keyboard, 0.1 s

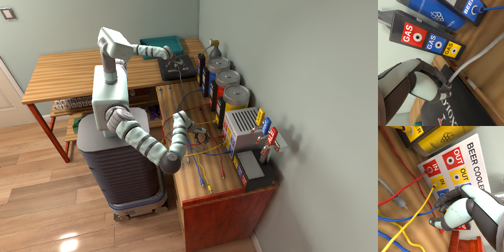R 66 1003 834, 14 95 -29, 97 -6 24, 20, tips 12 23 104, 20 55 105, 5 55 105. L -82 979 1536, -7 95 32, -98 0 -21, 11, tips 13 -27 105, 20 -50 106, 5 -50 104. Base. Camera 1114, -1 72 69, 100 1 0

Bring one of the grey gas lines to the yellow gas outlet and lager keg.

R> a1 L> x11 B 0 26 0.0
